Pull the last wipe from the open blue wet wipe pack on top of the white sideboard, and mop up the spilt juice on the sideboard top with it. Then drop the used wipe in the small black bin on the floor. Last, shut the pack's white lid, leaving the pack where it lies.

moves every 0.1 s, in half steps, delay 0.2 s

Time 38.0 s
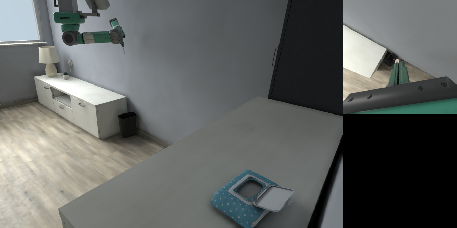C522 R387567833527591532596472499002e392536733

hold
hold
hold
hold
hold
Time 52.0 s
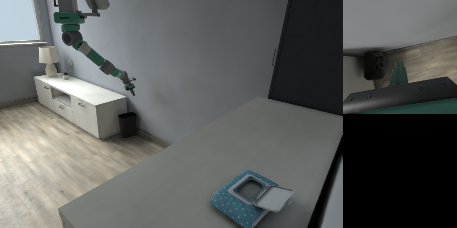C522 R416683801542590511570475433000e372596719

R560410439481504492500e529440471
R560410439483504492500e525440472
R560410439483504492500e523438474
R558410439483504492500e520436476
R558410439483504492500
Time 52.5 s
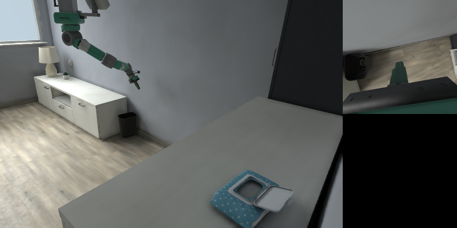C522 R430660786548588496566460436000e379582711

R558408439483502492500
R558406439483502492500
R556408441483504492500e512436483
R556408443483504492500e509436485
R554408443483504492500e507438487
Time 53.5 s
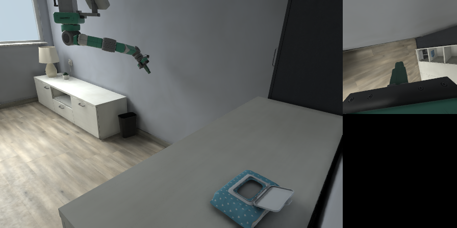C522 R459613756558575470557436448000e385550700

R554404443485504491500e500444500
R554406445485504491500e496444498
R554406445485502492500e496450500
R552406443483502492500e496454502
R549410446485502492500e497458506
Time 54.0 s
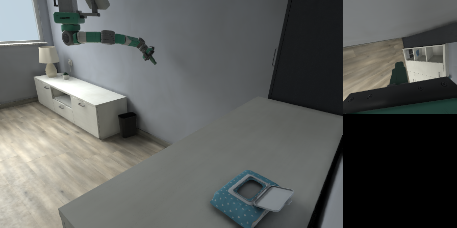C522 R473589741562567458550426456000e384536698

R545418452487502493500e497460508
R536438465490502495500
R522458476492502495500
R511480487
hold
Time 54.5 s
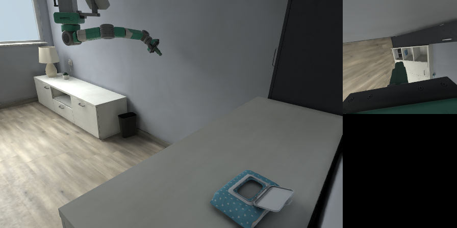C522 R484569730564558450546419464000e383526699

R500500498
hold
hold
B500499499
B502498498
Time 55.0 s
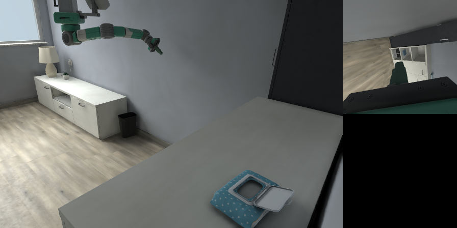C522 R484568729565557450545418465000e383525699

B505496496
B507493493
B510490490
B513489488
B516487486
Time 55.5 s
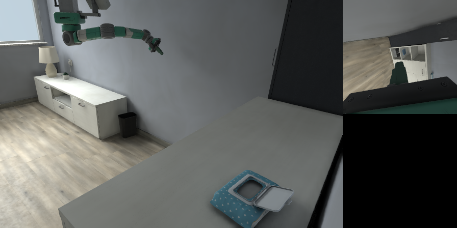C522 R486568724564557449544418464000e384525697

B518484484
B521482482
R498500498 B525480479
B528479477
B530477475
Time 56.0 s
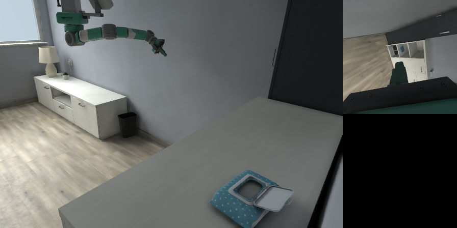C522 R494568705561557445542418462000e391525685

B533475473
B536474471
B540473469
B544472467
B547471466
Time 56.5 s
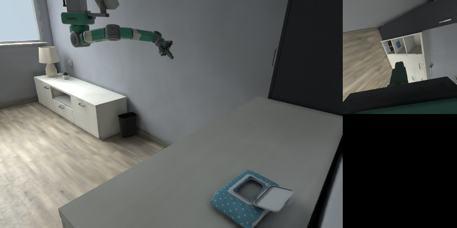C522 R506568677556557440539418458000e402525664

B550470464
B553471463
B557471461
B560471461
B563472459
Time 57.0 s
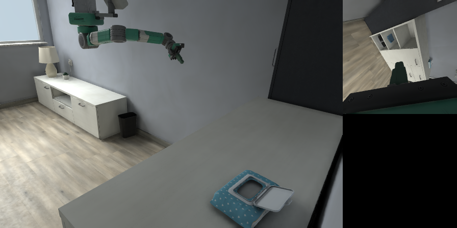C522 R524568631547557433532418453000e417525636

B565474459
B568474457
B570476457
B573478456
B575480455
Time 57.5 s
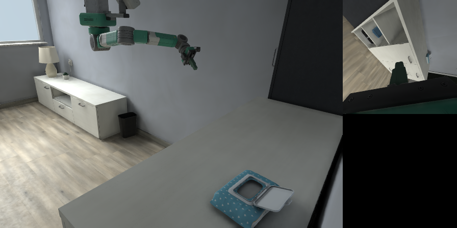C522 R541568581536557426525418449000e435525602

B575482455
B576484455
B577487455
B577490456
B579492455
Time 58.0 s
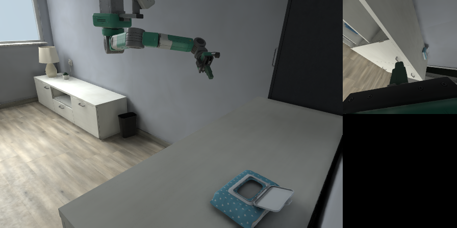C522 R554568533525557422517418445000e454525566

B577494455
B576497455
B574500457
B573503458
B573505458
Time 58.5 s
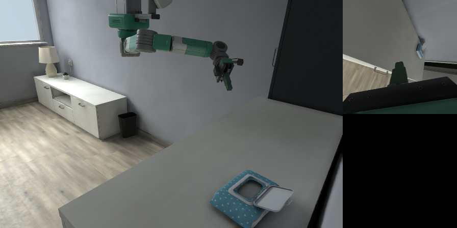C522 R565567483512557419508418444000e471525533

B571506458
B567508460
B564510460
B560511462
B557512464
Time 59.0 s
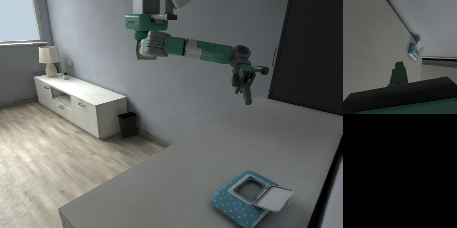C522 R572568437498557418498418443000e487525504

B554514466
B551514467
B548514468
B544514470
B541515472
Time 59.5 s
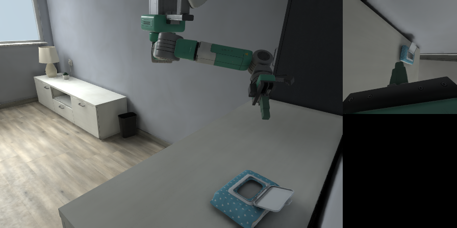C522 R574567406488557419491418444000e498525481

B537514474
B533513476
B530513478
B526512481
B523510483
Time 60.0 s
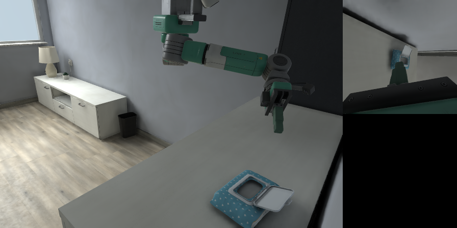C522 R573568384480557420486418445000e506525466

B520509485
B516508487
B513507490
B510505492
B507504495
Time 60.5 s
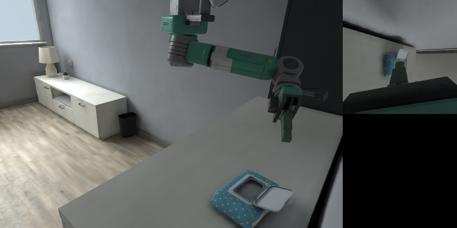C522 R573567373475557422482418446000e510525458

B504502497
hold
hold
hold
hold
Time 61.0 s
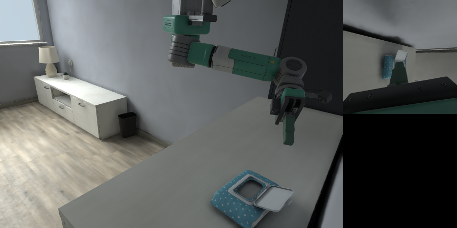C522 R573568370474557422482418446000e511525456

hold
R508524479
R518548460
R523562446500502500500
R521562446
